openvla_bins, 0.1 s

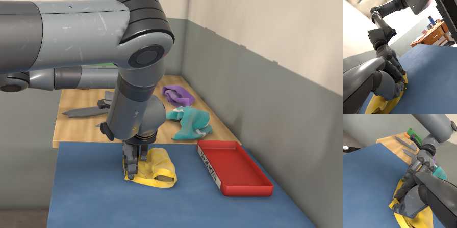R -104 144 1091, -10 94 33, -14 -34 93, 8, tips 17 28 124, 24 53 125, 6 53 125, -13 40 66. L -119 111 1172, -1 99 -15, -24 14 96, 0, tips 19 -48 118, 25 -60 125, 6 -54 122, -14 -42 57. Camera 494, 10 -95 -30

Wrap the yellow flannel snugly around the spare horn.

128 127 129 128 128 128 0 128 130 128 128 128 128 128 127 128 128 128 128 128 128 128 128 128 128 0 128 128 128 128 128 128 128 128 128 128 128 128
